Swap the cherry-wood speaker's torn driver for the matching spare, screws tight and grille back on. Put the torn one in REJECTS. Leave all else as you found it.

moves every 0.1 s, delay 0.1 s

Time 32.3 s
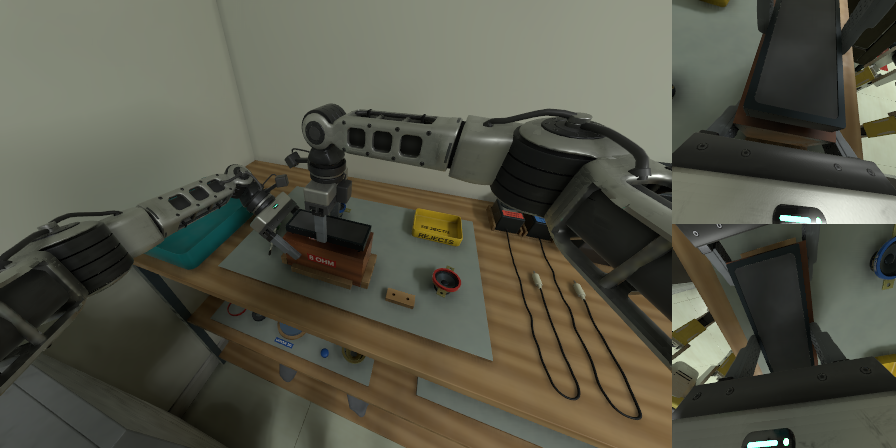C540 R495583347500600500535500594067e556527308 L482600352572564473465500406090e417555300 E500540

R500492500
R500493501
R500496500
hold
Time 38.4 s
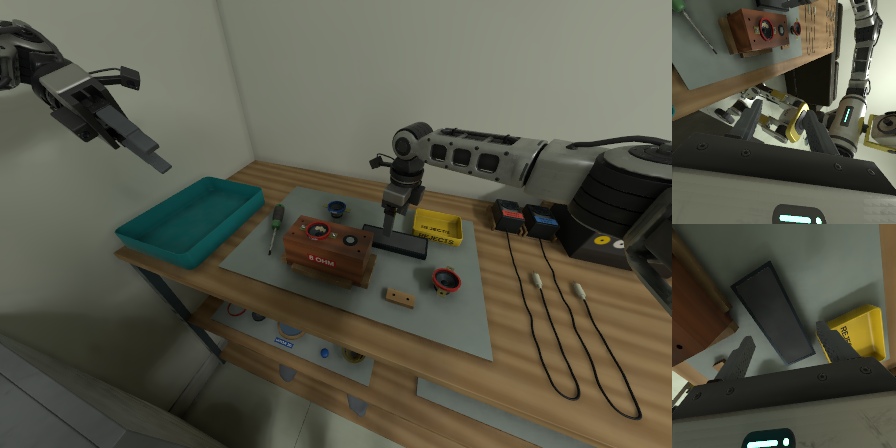C540 R538592365503600507562493578086e580531304 L432538337575560472540425447059e392507281 E500540

R493469514507525501500 L554494510491492502500
R493475513505519500500 L554494510491492503500
R494482511503513500500 L553494511491493503500
R497491506 L553494511491493502500e529491517
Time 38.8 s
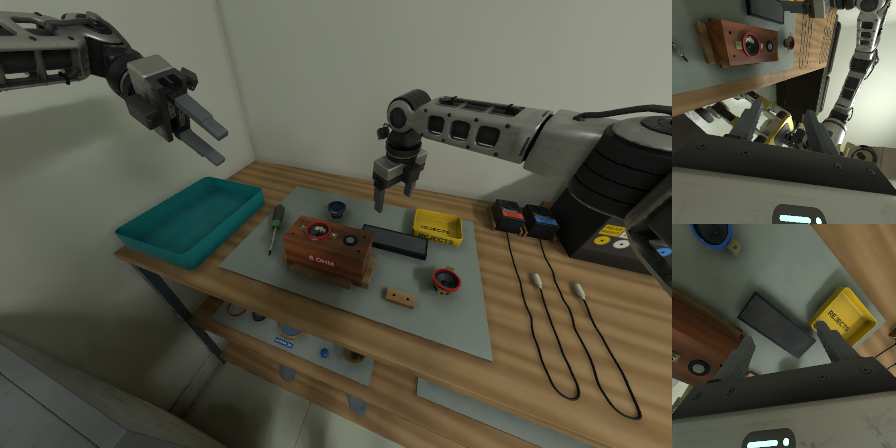C540 R535580371507599515585487551086e575525305 L456536342575559472548421462059e400505287 E500540

R500497502501502500500 L550494510491493502500e530491515
L540495508493494502500
L528497506496496501500
L514498503498498500500
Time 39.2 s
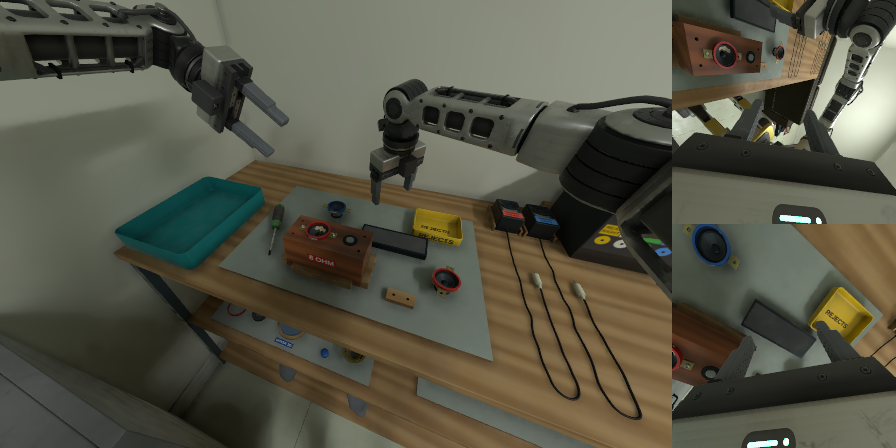C540 R534577372507598516588486545086e573524306 L477533346576558471554419478059e412502294 E500540

L505499501499499500500
hold
hold
B500500501
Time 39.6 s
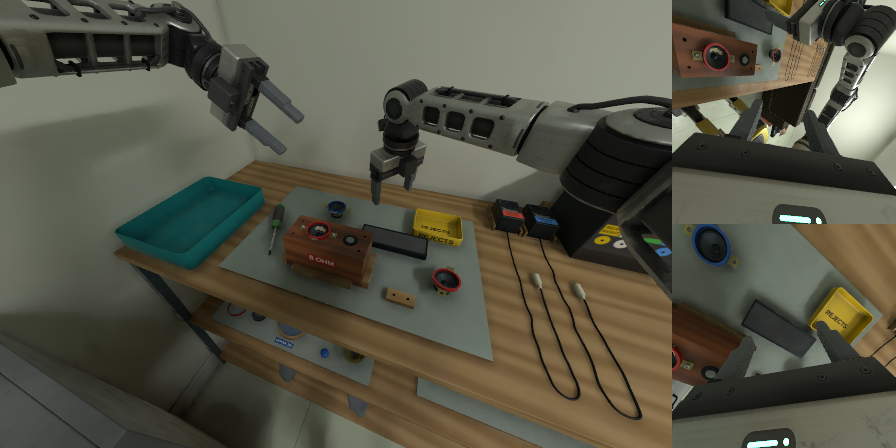C540 R534577372507598516588486545086e574524306 L481533347576558471555419480059e414502295 E500540

B500500508
L499500500 B500500522
R498500501 L498500500 B500500538
B500500551
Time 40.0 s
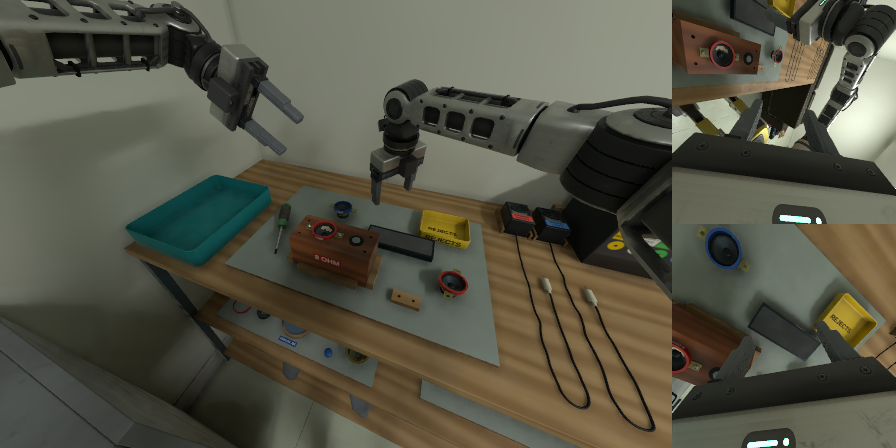C540 R534577372507598516588486545086e575524304 L481533347576558471555419480059e415502296 E500540

R498500500500499500500 L498500500 B500500561
B500500568
R499500500 B500500570
B500500569
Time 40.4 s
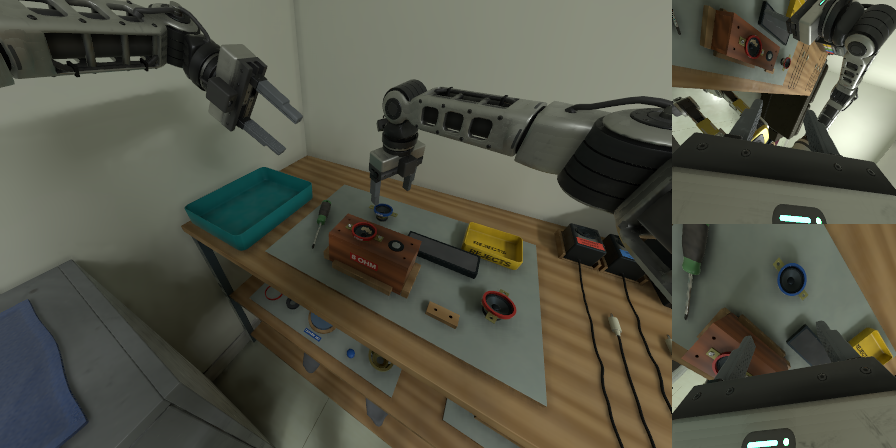C540 R534577372507598516588486546086e575524304 L480533347576558471555418480059e416502297 E500540

B500500563
B500500554
B500500542
R501500500 B500500528
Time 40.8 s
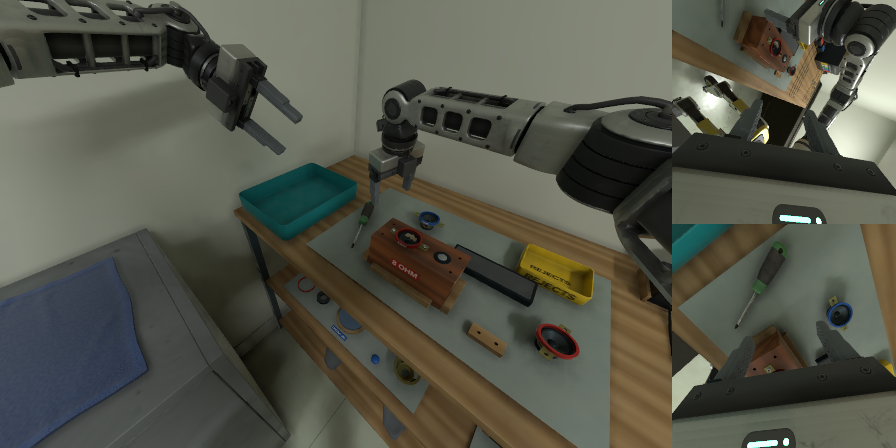C540 R534577372507598516588486546086e573524306 L480533347576558471554418480059e414502295 E500540

R502500500 L501500500 B500500512
R503500499 L502500500
hold
hold
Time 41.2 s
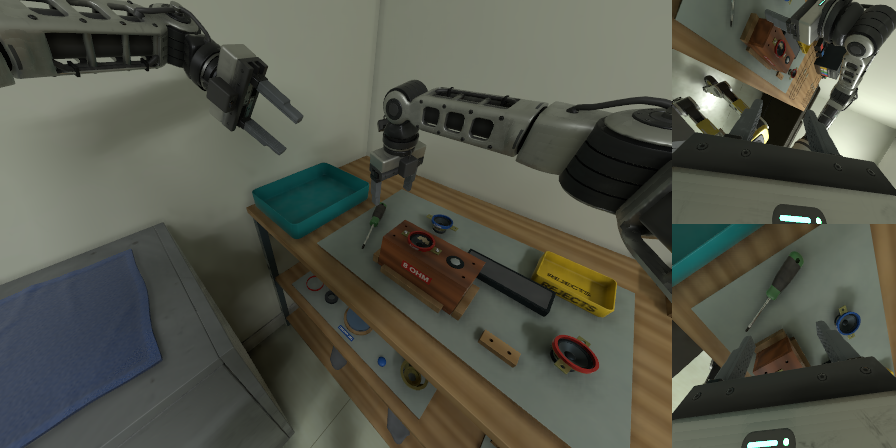C540 R534577372507598516588486546086e573524306 L481533347576558471554418480059e414502295 E500540

hold
R494504507502508501500
R489508515505516501500
R487514518507523502500
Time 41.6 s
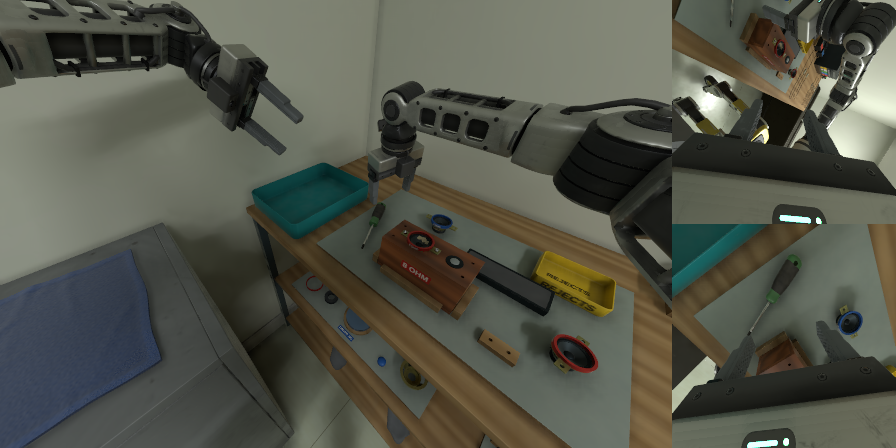C540 R533578374507598517591486539086e572525306 L481533347576558471555419480059e414502295 E500540

R488519518509528503464
R490522515510531505500
R491523513511531506500
R494525511511529506500
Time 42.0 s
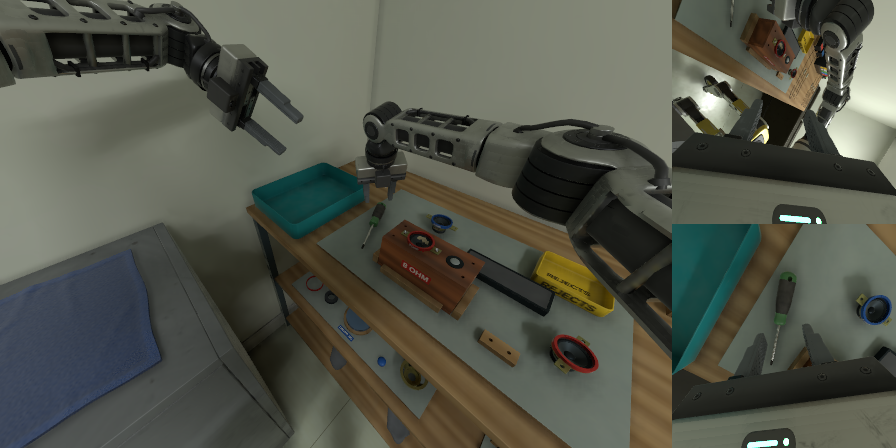C540 R528587381511596526599489496050e563529308 L481533347576558471555419480059e414502295 E500540

R495527508510526505500e493510500
R498524504507518504500e496510500
R499519502504510503500e498510500
R500511501
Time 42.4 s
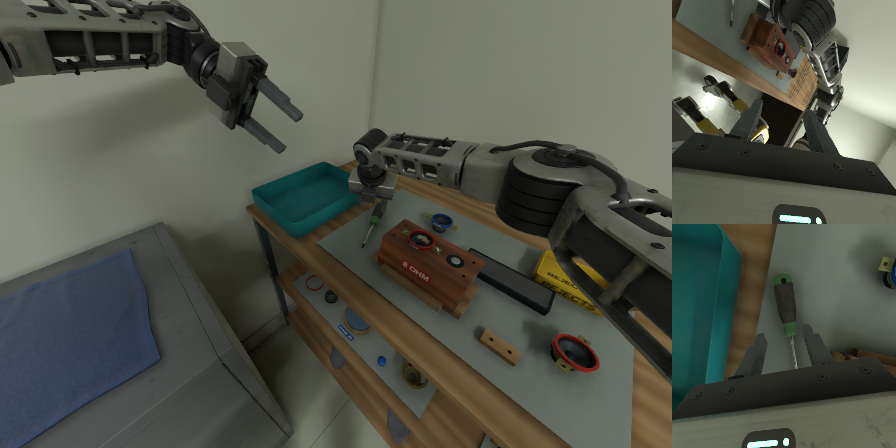C540 R526597384515593534593498463050e560535308 L481532347576558471554418480059e414502295 E500540

R499504500501501500500
hold
R500499500500500500500
R501500500
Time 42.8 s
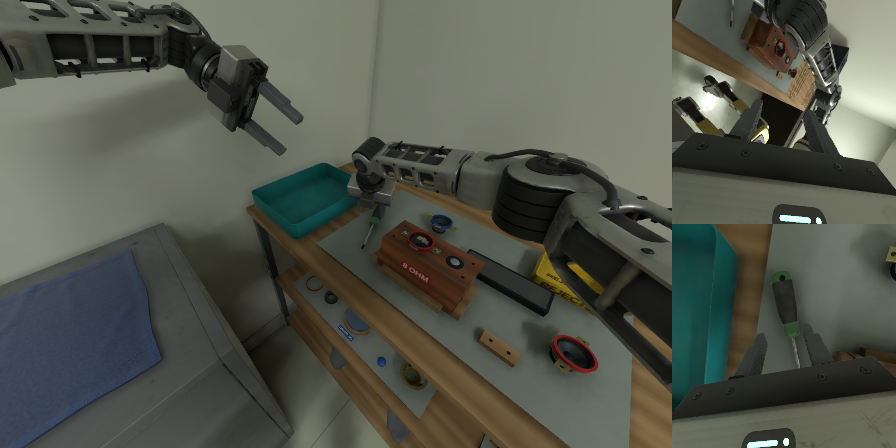C540 R526599384515593535592500461050e560537308 L481533347576558471554418480059e414502295 E500540

hold
hold
hold
R504507500
R507515501
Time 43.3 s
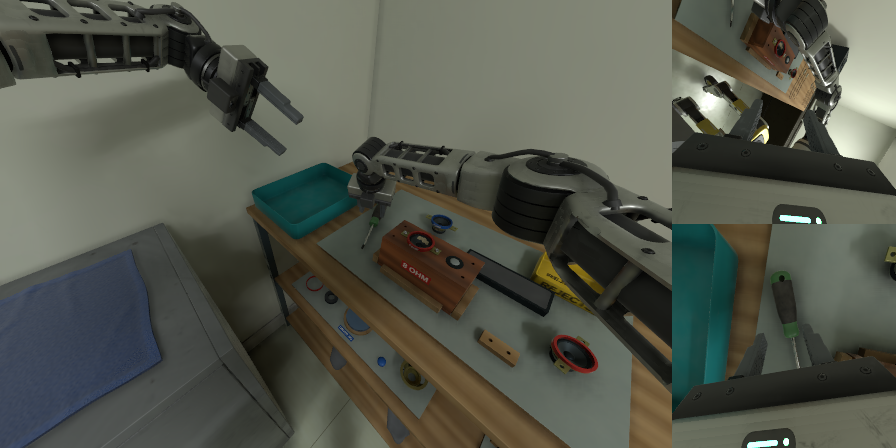C540 R526600384515593534592500461050e560537308 L481533347576558471554418480059e414502295 E500540

R507519501
R504519500
R502517500
R500515500
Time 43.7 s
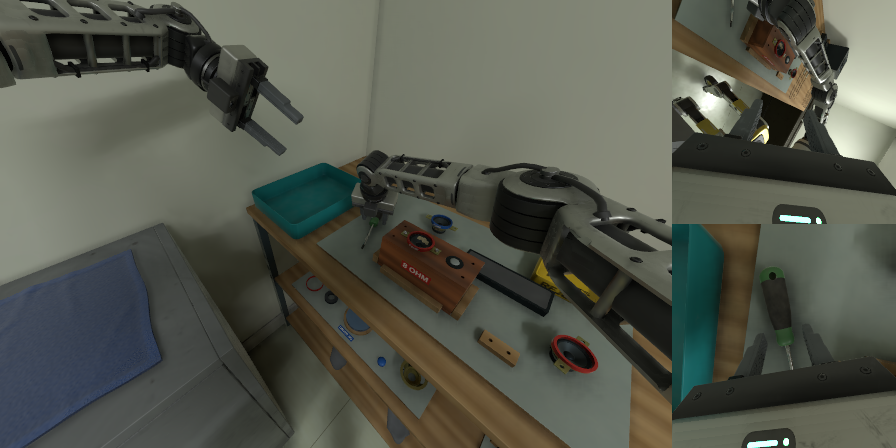C540 R529608384515593534592500461050e561541308 L481533347576558471555418480059e414502295 E500540

R500508500
hold
hold
R500500500500500500460
R500500500500500500460
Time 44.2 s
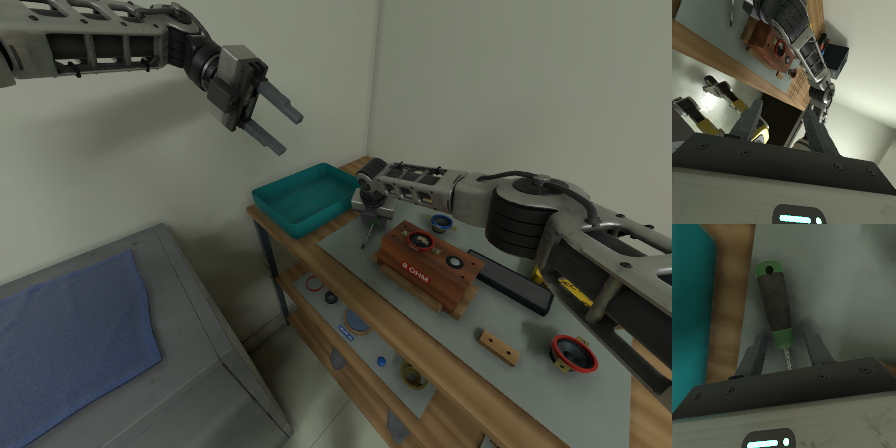C540 R529611384515593534592500461050e560543307 L481533347576558471554418480059e414502295 E500540

R500500500500500500460
R500500500500500500490
R500500500500500500490
R500500500500500500490
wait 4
R500489500
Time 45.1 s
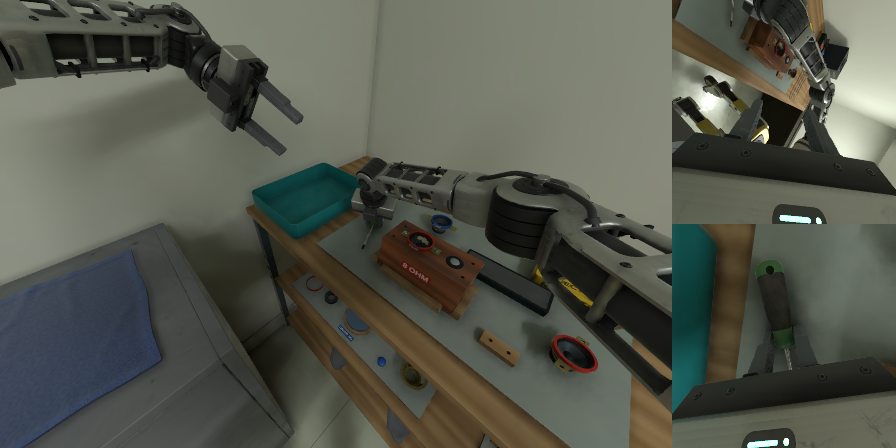C540 R529611384515593534592500461027e560543307 L481533347576558471554418480059e414502295 E500540

R499476500500499501500
R498464498500492503500
R496458496500484504500e527477498
R494458493500479505500e529477497
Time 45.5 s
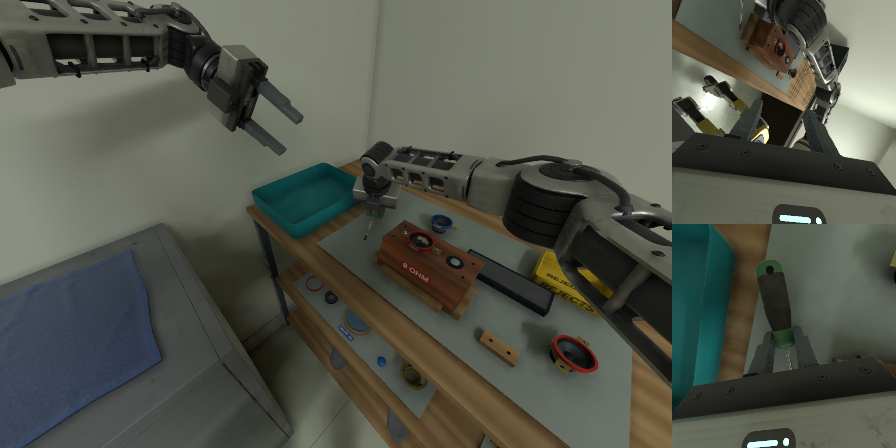C540 R528602384511593535594501465027e564538307 L481533347576558471554418480059e414502295 E500540

R491462490500476506500e528482494
R490466488501476506500
R490469486503476506500
R490472484504476506500
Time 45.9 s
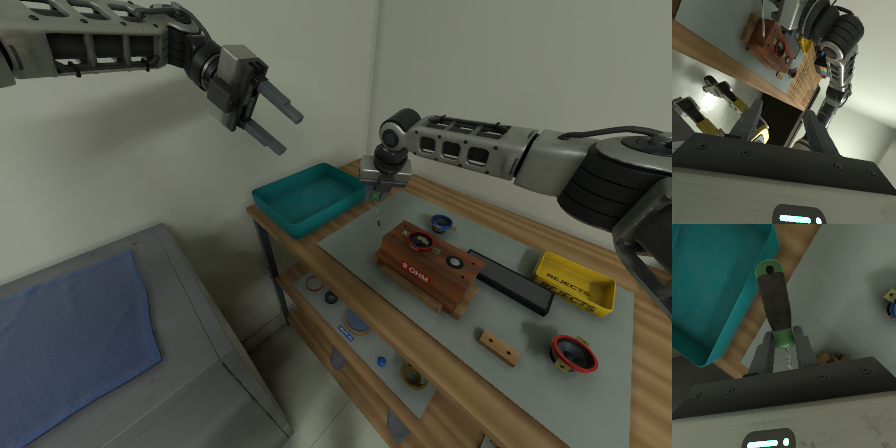C540 R524583379489592537599511504027e576530305 L481533347576558471554418480059e414502295 E500540

R489473483505476506500
R488474482506476507500
R488476481507477507500
R487477478509478506500e522499488
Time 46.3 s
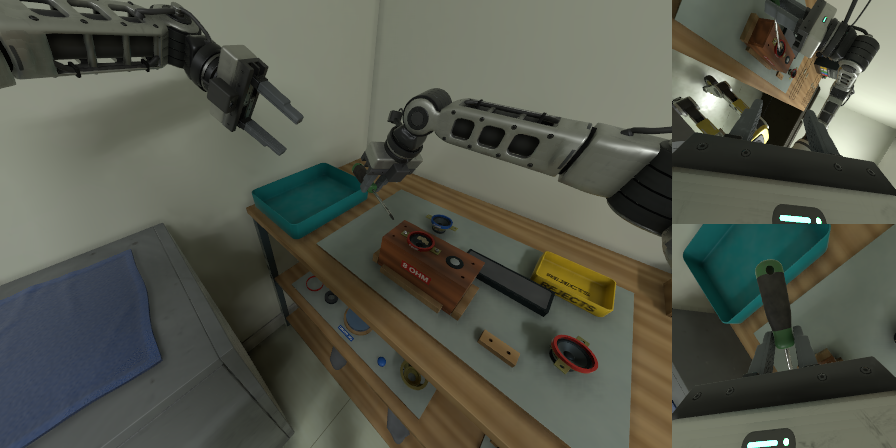C540 R519571371467587536590518540027e587529301 L481533347576558471554418480059e414502295 E500540

R486476476510478506500e518499490
R484475472510478506500e518501489
R484477470510479506500e517503489
R486483472509484505500
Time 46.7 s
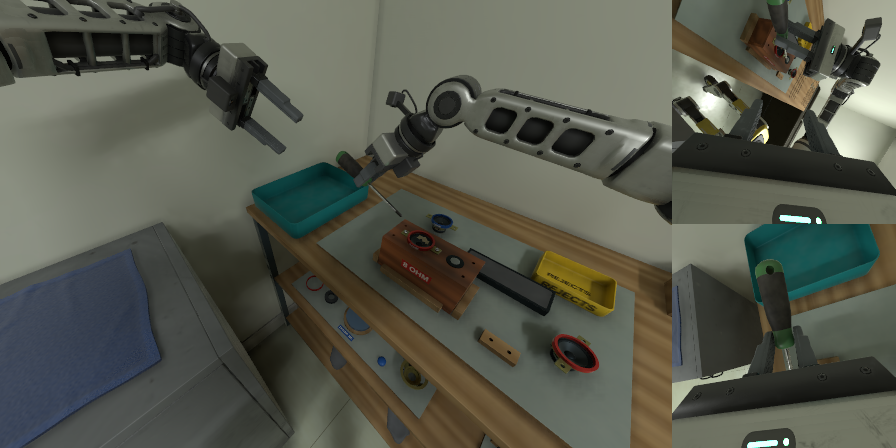C540 R514562362449579535573517566027e596529296 L481532347576558471554418480059e414502295 E500540

R488491477506490504500
R493496487503495502500
hold
hold
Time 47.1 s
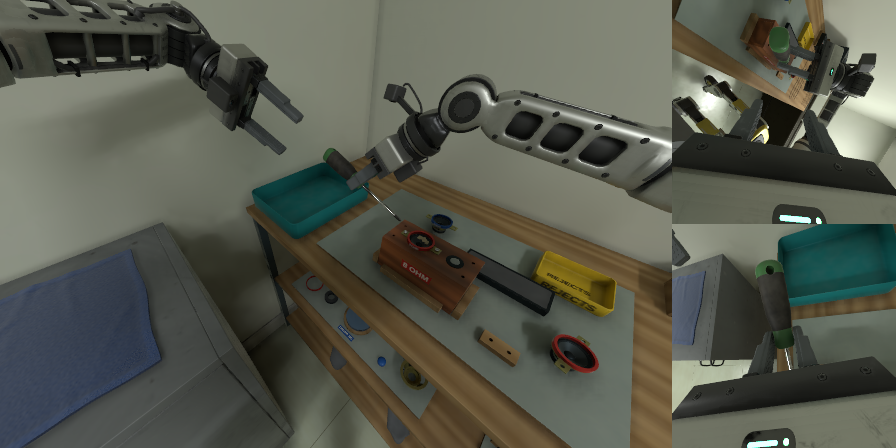C540 R509557352439572533559513580027e600530293 L481533347576558471554418480059e414502295 E500540

hold
B500500499
B500500491
B500500478
L502500500 B500500462
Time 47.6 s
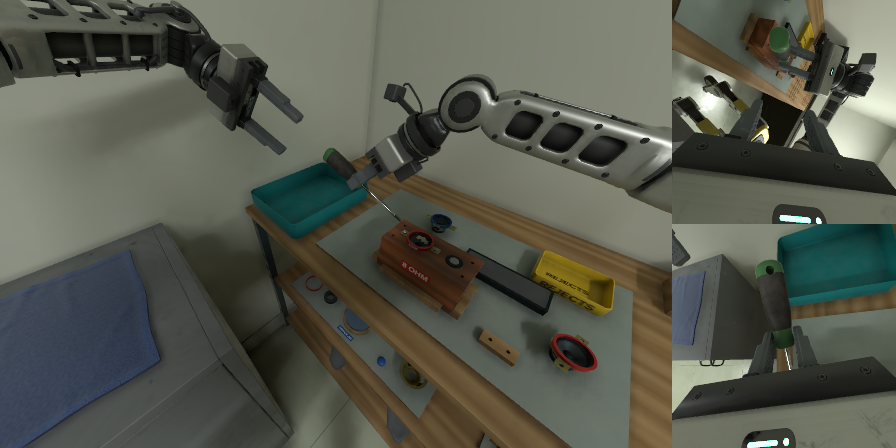C540 R509557352439572533559514579027e601530293 L481533347576558471554418480059e415502295 E500540

R502500500 B500500449
B500500439
L501500500 B500500433
B500500430
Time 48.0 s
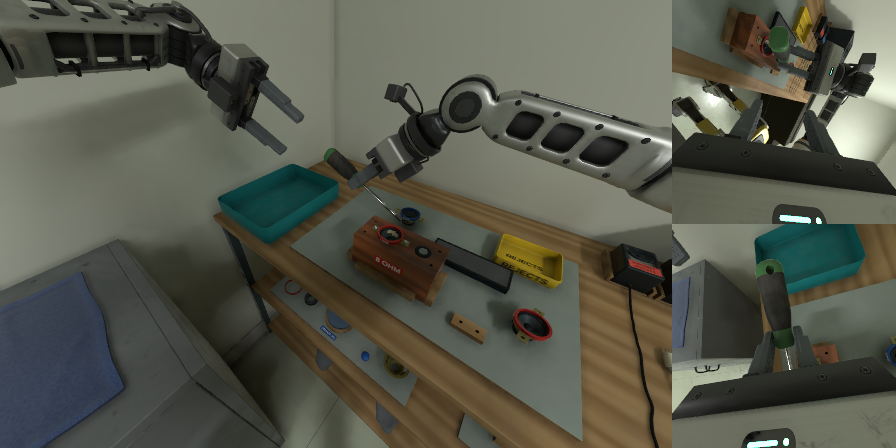C540 R509557352439572533559514579027e601530293 L481533347576558471554418480059e414502295 E500540

R501500500 B500500432
B500500438
B500500448
B500500461
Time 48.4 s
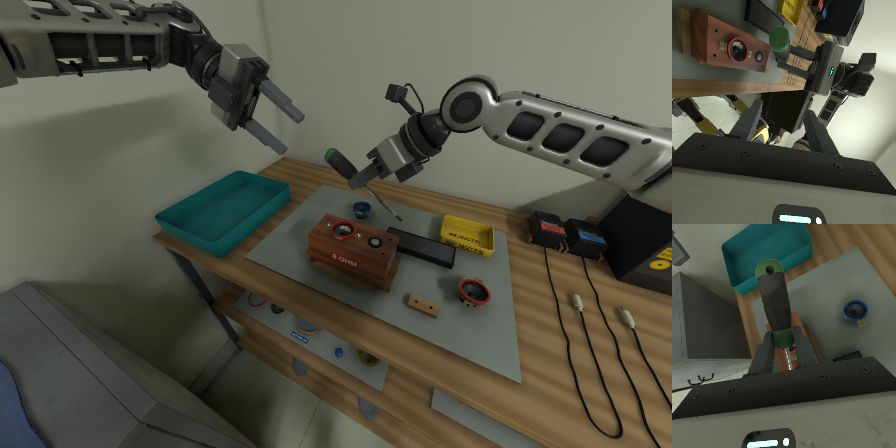C540 R509557352439572533559514579027e601530293 L481533347576558471555419480059e414502295 E500540

R498500500 B500500476
L498500500 B500500491
R498500500
hold
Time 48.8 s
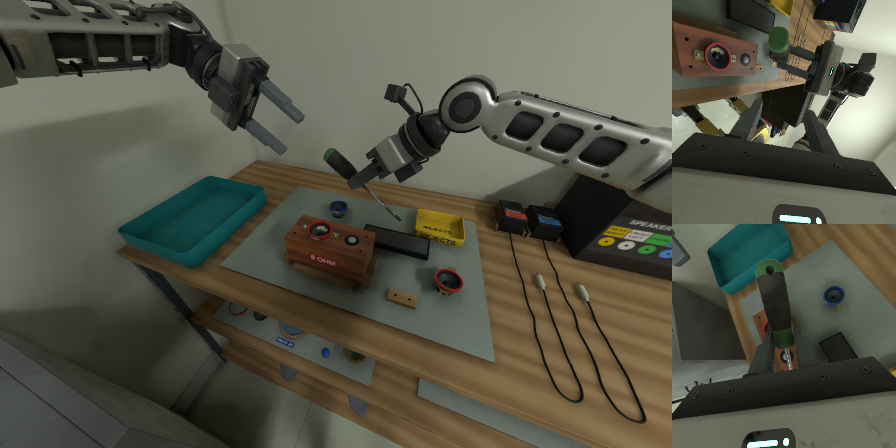C540 R509557352439572533559514579027e600530293 L481533347576558471555419480059e414502295 E500540

R500499500
hold
hold
R499499499501499500500
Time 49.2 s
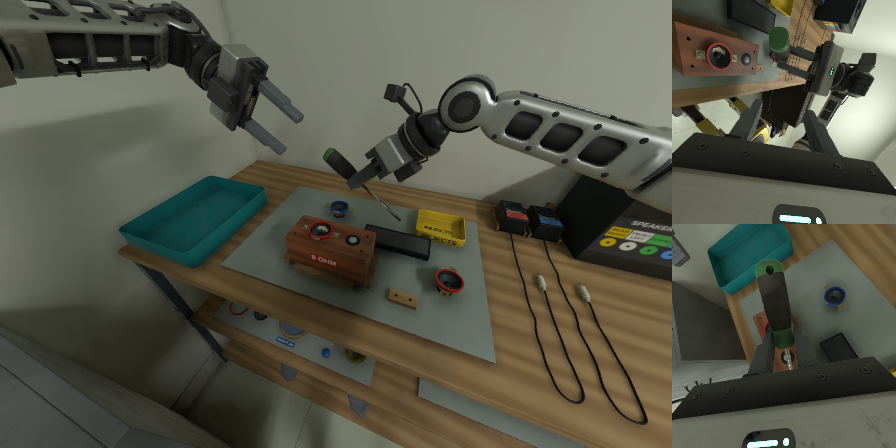C540 R509557352439572533559514579027e600530293 L481533347576558471555418480059e414502295 E500540

R497493495503496502500
R494486490506492503500
R490483483510488505500
R486485479513485506500
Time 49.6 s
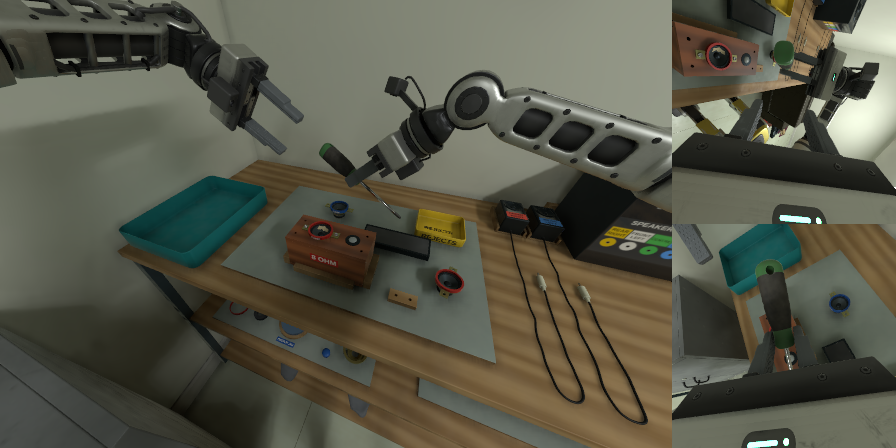C540 R508554350436569532554511583027e601531292 L481533347576558471554418480059e414502295 E500540

R488489480511487505500
R490492484508491504500 L501500500
R494497491 L507500502500501500500
L512500504
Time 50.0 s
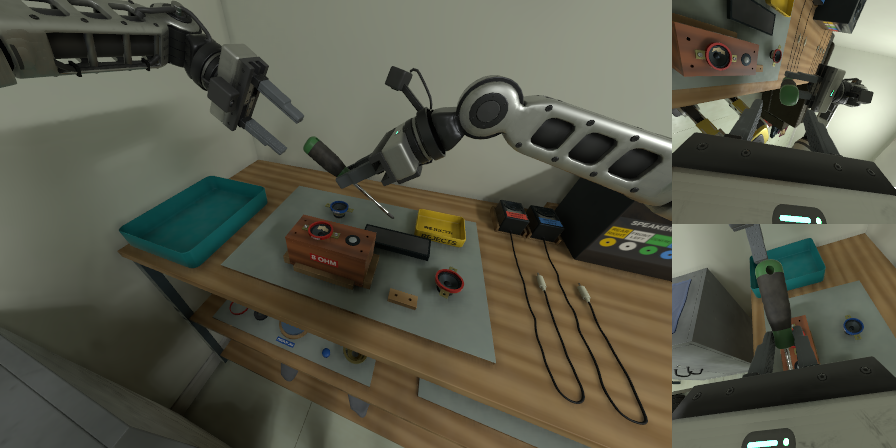C540 R502548341425559530537500593027e604533290 L481533347576558471554418480059e414502295 E500540

L509500504500501500500
hold
L500500500
hold
hold
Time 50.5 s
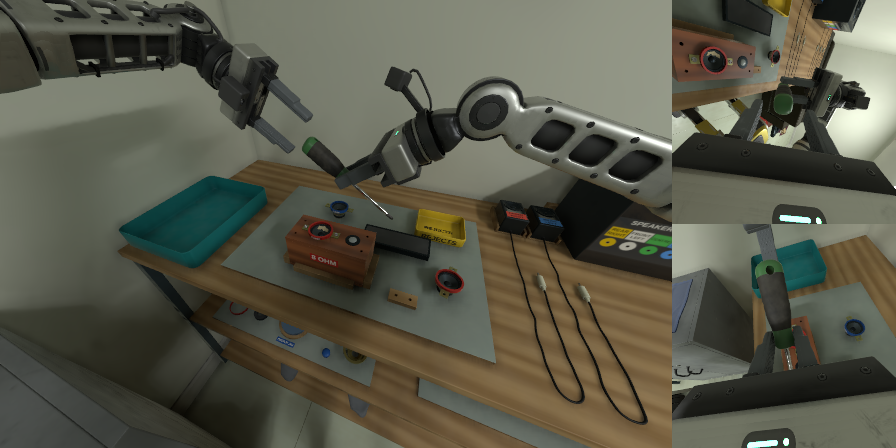C540 R502549341425559530537500593027e604534290 L484533348576558470554418480059e418502297 E500540

hold
L506504497
L513510494
L517513493
L519514493500501501500
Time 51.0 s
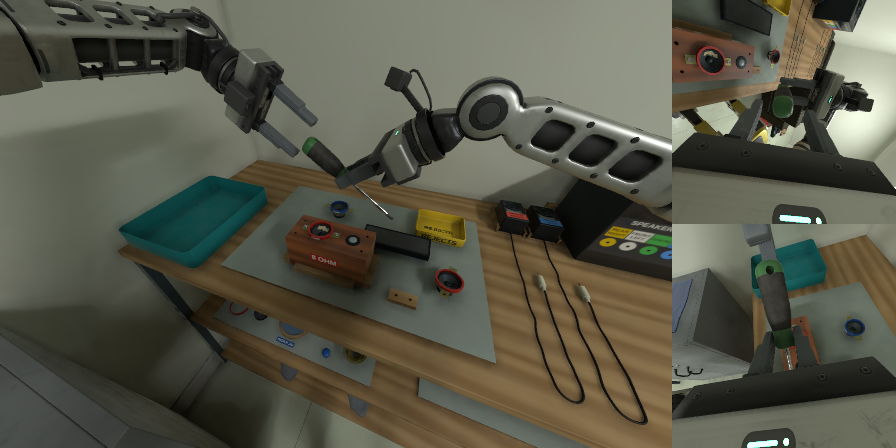C540 R502549341425559530537500593027e604534290 L486534347576558470554418480059e418502297 E500540

L519515492
L519515492500500500500
L516513494
L513509495
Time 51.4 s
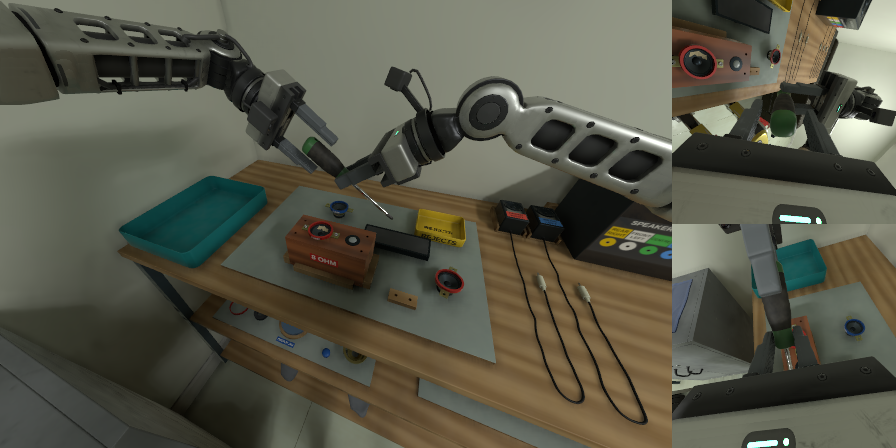C540 R502549341425559530537500593027e604534290 L495541344575558470555419479059e419503298 E500540

L507505497
hold
L500500500
L500500500500500500460
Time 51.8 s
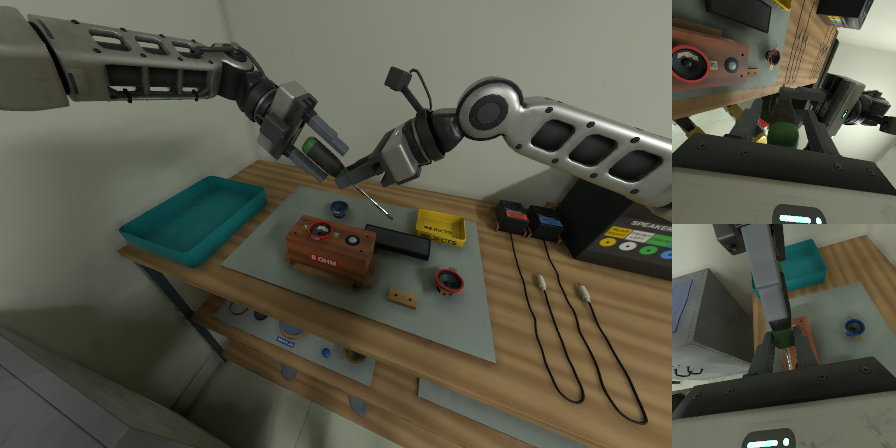C540 R502549341425559530537500593027e604534290 L499544342575558470554419479059e419504298 E500540

L500500500500500500460
L500500500500500500460
hold
hold
L500500500500500500471
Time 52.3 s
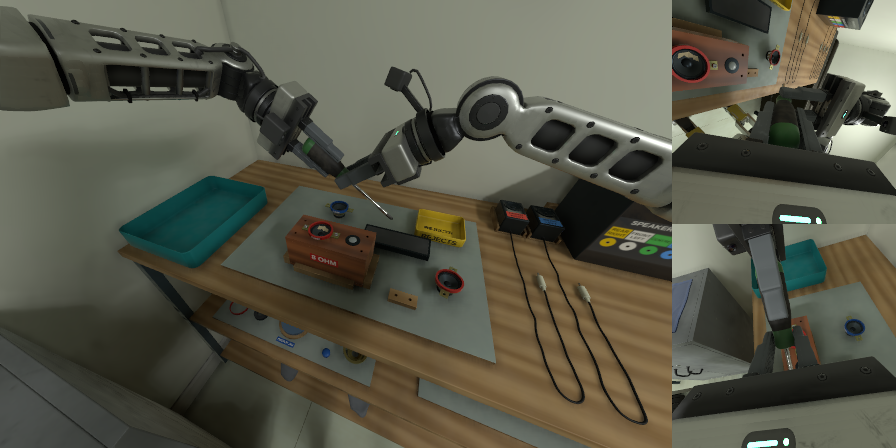C540 R502549341425559530537500593027e604534290 L499544342575558470554419479029e419504298 E500540

hold
hold
R500499500500500500526
hold
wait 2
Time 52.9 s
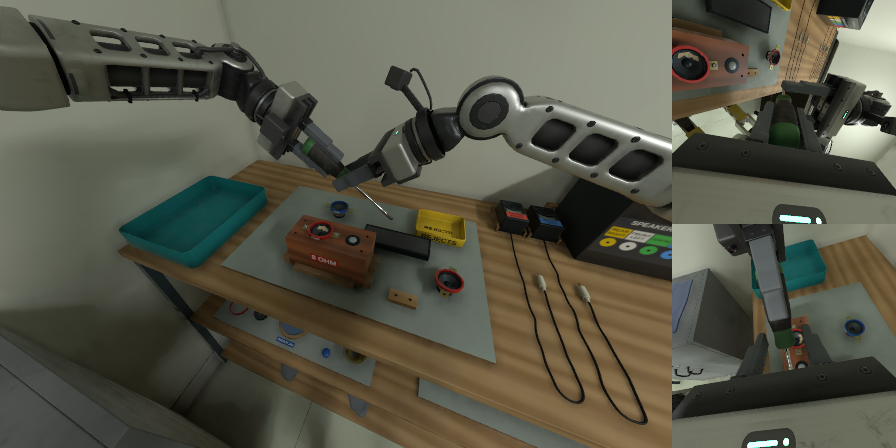C540 R502548341425559530537500593047e604534290 L499544342575558470554419479029e419504298 E500540

hold
hold
R509494496
R518488493
R526485491500500498500
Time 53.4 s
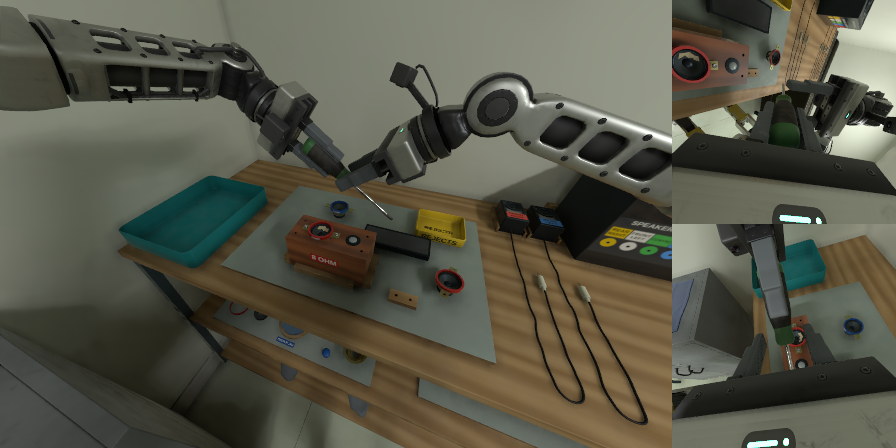C540 R504547341425559530537500593053e605533289 L499544342575558470555419479029e420504298 E500540

R529489489499499496500 L500500500501501500500
R533501489496499491500e514490484 L498500501509506500500
R536512489494500485470 L496500502518513500500
R533517490493500483500 L494501504528522500500e506494499
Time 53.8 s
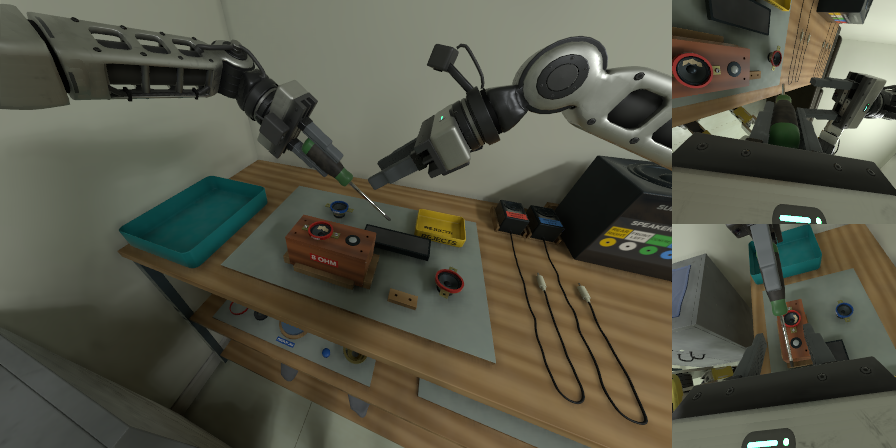C540 R518545336431567527536499593053e612530282 L498544343573561471553421468029e420504298 E500540

R529520491493500482500 L492502506535529501500
R527520493493500482500 L490502506536534502500
R525520493493500482500 L490502505535536503500
R523521494493500482500 L490502506533538503500
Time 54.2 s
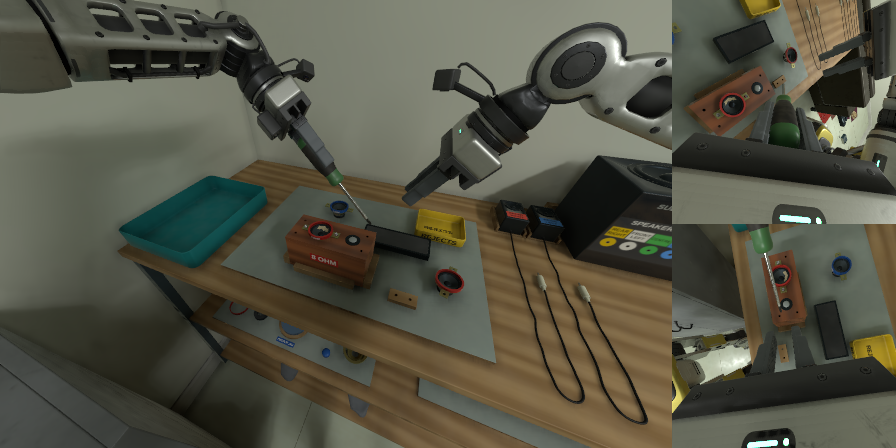C540 R531553332451585519536499593023e614527280 L494545345559577475527452416029e422502298 E500540

R522522494493500482500 L491501506531540504500e509494500
R521524494493500482500 L491501506529541505500e510493500
R520525494493500483500 L490501506527543505500e508495500
R517529494493500483500 L490501506524544506500e509497501
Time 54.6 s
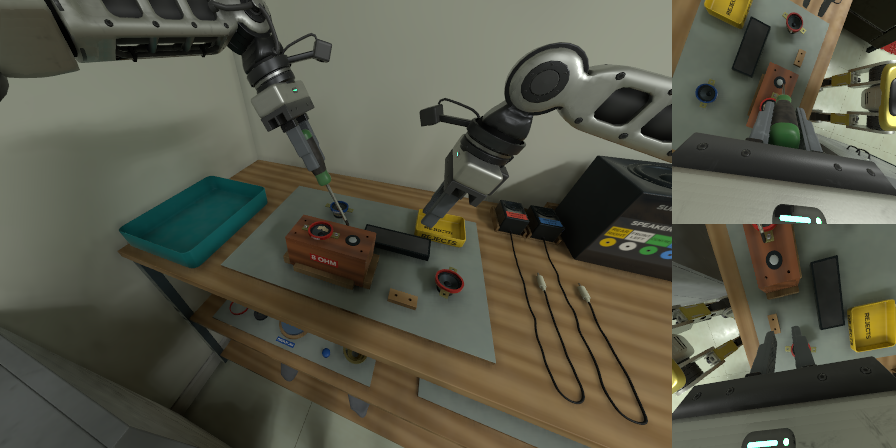C540 R540562330473596511536499593023e611526283 L491545347543589482479491403029e426499298 E500540

R515531495494500483500 L490500507522545508500e509497501
R511529497495500486500 L490500506519546509500e510497501
R506524498497500491500 L490500505517547510500e510497501
R503514499498500495500 L490500506514548511500e510498500
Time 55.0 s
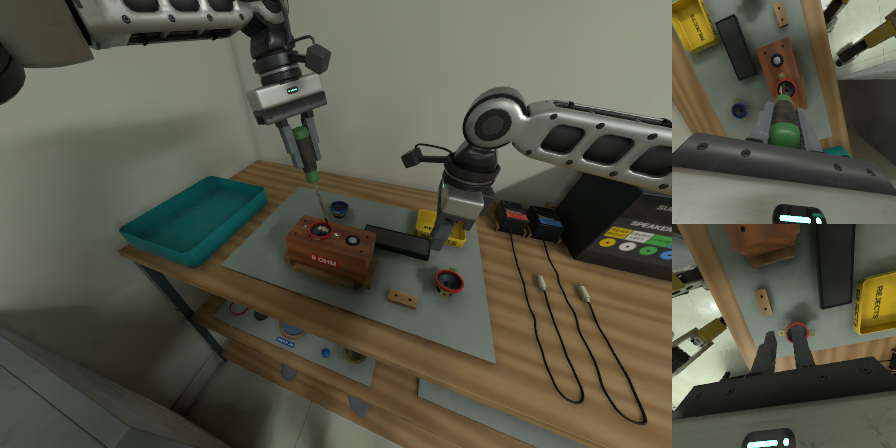C540 R546576328498600502536499593023e608527287 L486546350520598492416513447029e430498299 E500540

L491500506511546511500e510498501
R500500500 L492501505508538510500e507498500
L494503503505528507500
L497505502502515504500
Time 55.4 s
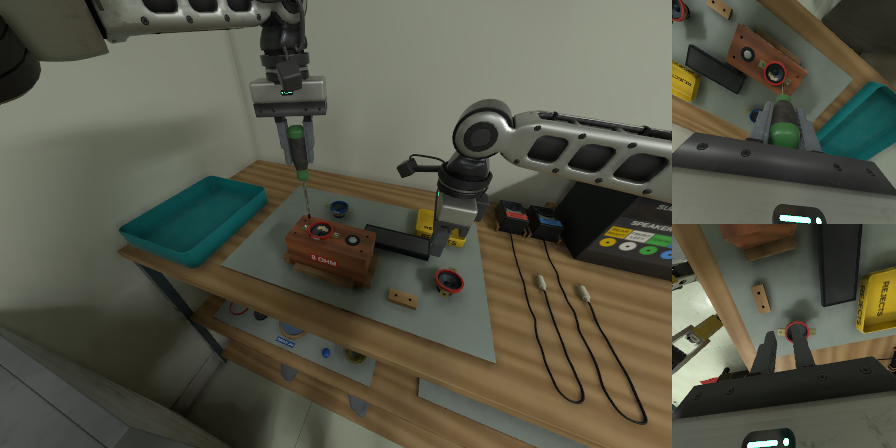C540 R547578327501600500536499593023e607527288 L482546353502600500400502507029e433497299 E500540

L499506501
L500504500
hold
hold
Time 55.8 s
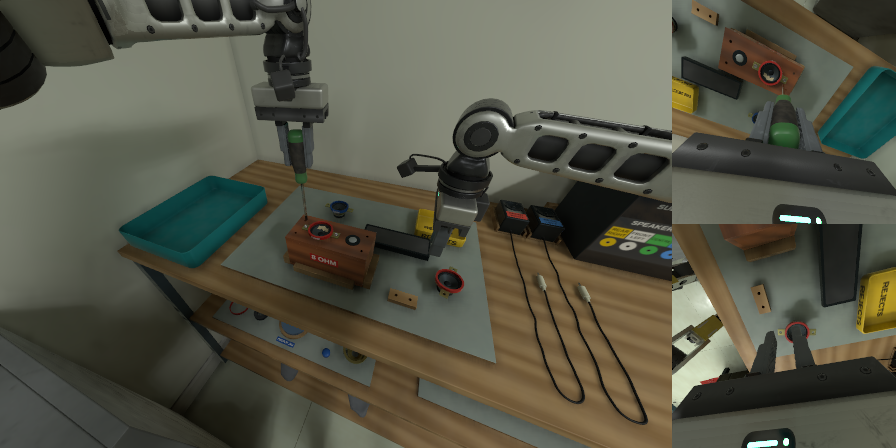C540 R547578327501600500536499593023e607527288 L481548353500600501401500516029e434498299 E500540

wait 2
L499504497
L498509495
L498508497
L499505499
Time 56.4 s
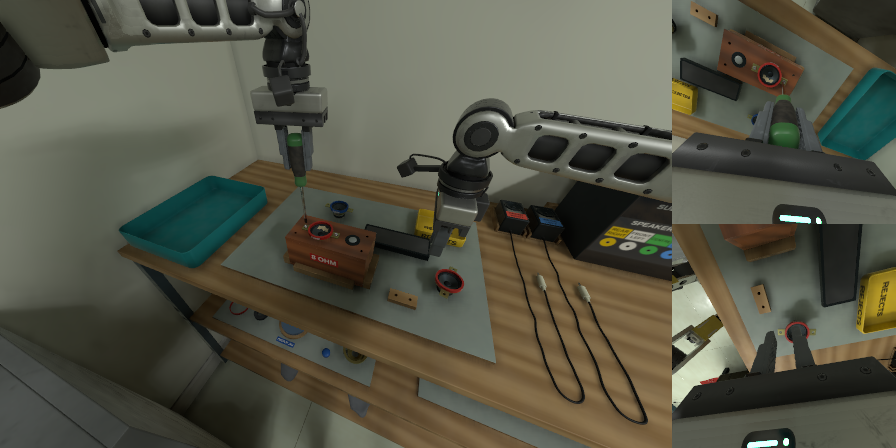C540 R547578327501600500536499593023e607527288 L481550352500600501401500515029e432498299 E500540

L500506500
L500508500500496500500
L500507500499476500500
L501507500499453500500e504495498
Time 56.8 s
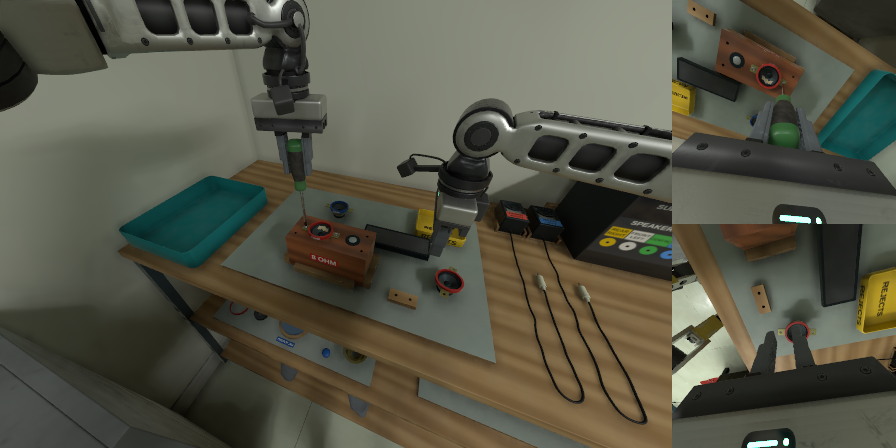C540 R547578328501600501536499593023e607528288 L481551352500600501401500513029e431499299 E500540

L501507500499442500500e506492497
L501507500499441500500e506493497
L501507500499441500500e507494497
L501507500499440500500e507494497
